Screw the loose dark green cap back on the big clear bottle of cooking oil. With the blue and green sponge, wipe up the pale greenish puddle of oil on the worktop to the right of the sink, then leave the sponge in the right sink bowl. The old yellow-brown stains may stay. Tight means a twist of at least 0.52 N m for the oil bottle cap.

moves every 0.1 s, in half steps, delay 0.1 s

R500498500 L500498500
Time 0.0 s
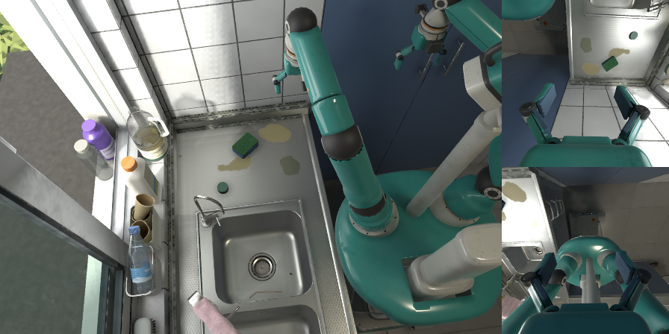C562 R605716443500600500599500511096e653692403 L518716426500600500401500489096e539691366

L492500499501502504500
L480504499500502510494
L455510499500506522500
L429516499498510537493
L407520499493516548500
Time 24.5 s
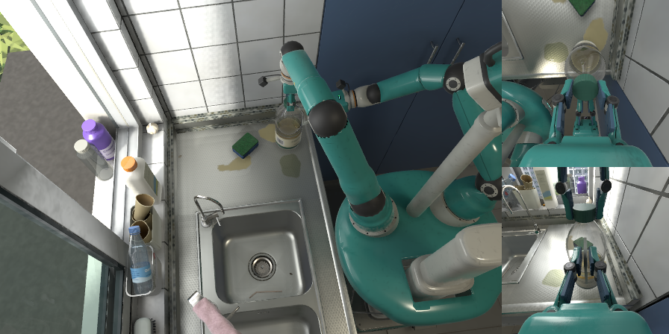C562 R534781456402521493493500600012e635719431 L516769455500600500502500600040e534697386

L499500496500530500500
L499500496500516500500
hold
hold
R500498500500500500500 L500498500500500500500
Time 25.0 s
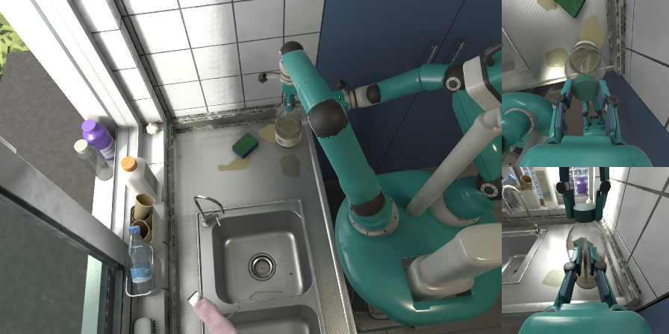C562 R534781455402521493493500600012e635719431 L516769455500600500517500599040e534697386

hold
hold
hold
R500498500500500500500 L500498500500500500500
hold
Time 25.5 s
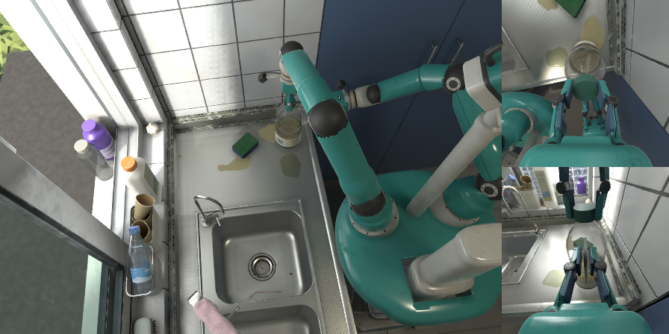C562 R534781456402521494494501600012e635719431 L516769455500600500516500599040e534697386

hold
R500498498 L500498498
R500498498500500500540 L500498498500500500522
R500498498500500500540
R500498498500500500540
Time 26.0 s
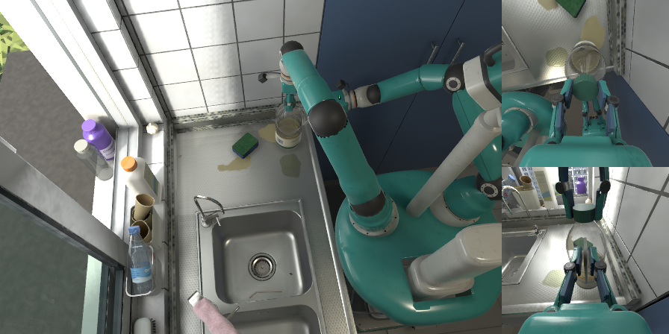C562 R534781456402521494494501600013e635719431 L516769455500600500515500599045e534697386

R500498498500500500537
hold
hold
hold
R510496500502496500500
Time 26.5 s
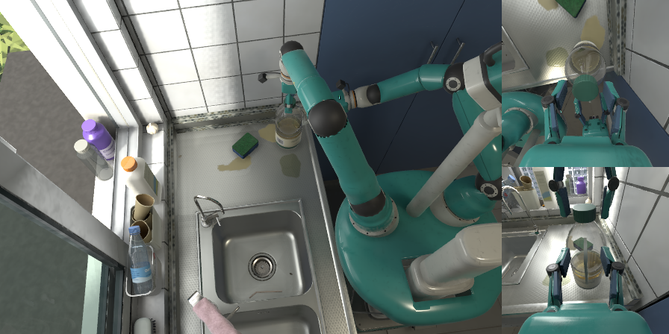C562 R534781456402521494494501600053e635719431 L516769455500600500516500599062e534697386

R527492502
R553486504 L502498498501504506500
R584480505 L502500498502506514500
R613476500 L499500496502502526500
R635476495 L497502496502496540500
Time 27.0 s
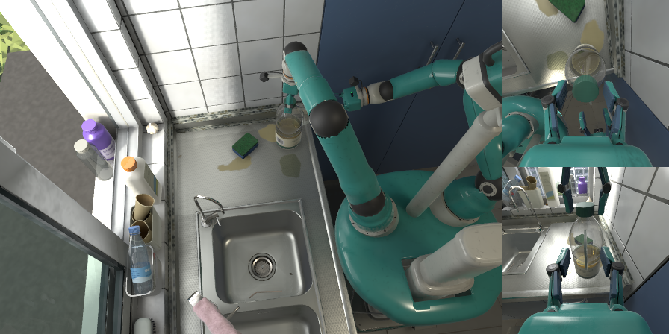C562 R548779457403521493493500600053e643715432 L516769455494600501518501598062e534697385

R648478490500500500500 L496502499504492550500
R656478485 L496500499505492554500
R659480481500500500500 L496500499503492556500
R659480481500500500500 L496502499503490556500
R653482481500500500500 L496500501505490556500
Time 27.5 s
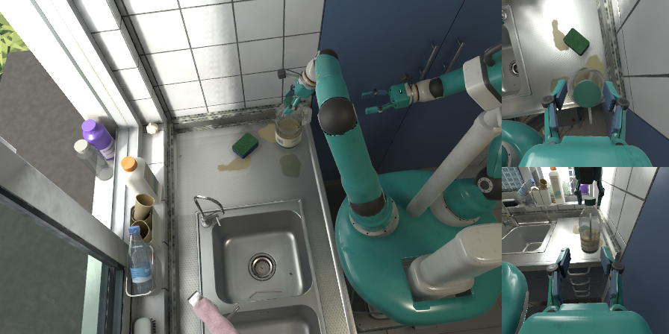C562 R588773453402521494494500600053e673705426 L515770454449586501510505599062e539695386

R643482483500500500500 L496500501505492556500
R613486486 L496498499505492556500
R577490490 L496500499505492556500
R540494496 L496500499505490556500
R516496499 L496500501503490554500
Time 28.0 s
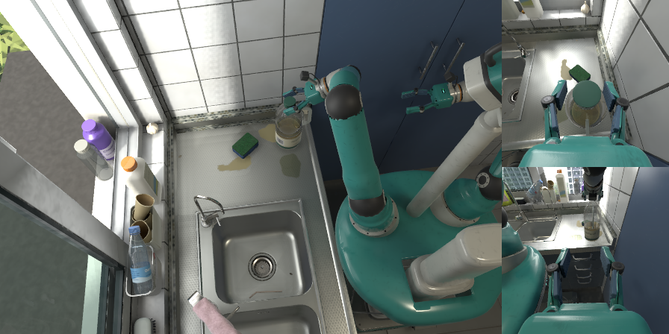C562 R618770450402521495495500600053e693701413 L514771454413550499500503600062e545698398

L500498500503494544500
L500498498503496530460
L499498496501498516460
L499498496499498506460
L500498498500498500460
